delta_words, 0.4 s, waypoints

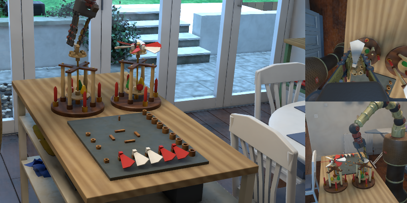R -305 479 2059, -28 95 -13, 77 30 56, 27. Base. Camera 1561, 2 33 94, 100 -5 0

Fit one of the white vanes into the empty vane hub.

R right 1 down 8 open 10 B500500500
